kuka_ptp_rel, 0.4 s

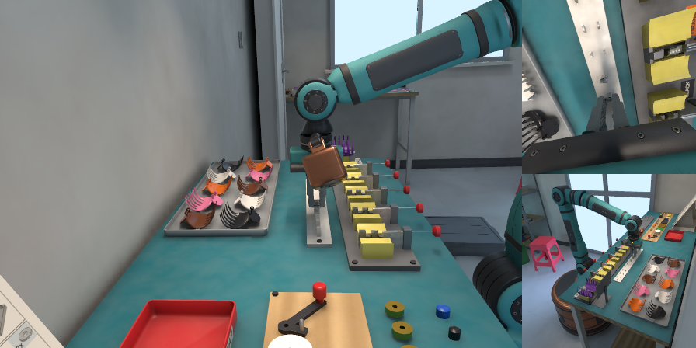R joints 25 -13 123 0 70 -90, 461 -181 40, 0 1 -100, -91 41 0, 13. Camera 826 580 365, -29 -91 -29, -95 32 -5

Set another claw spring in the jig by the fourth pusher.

PTP_REL {A1 1.99, A2 -1.91, A3 -1.93, A4 -0.41, A5 3.58, A6 -1.86}
GRIP(9.8)
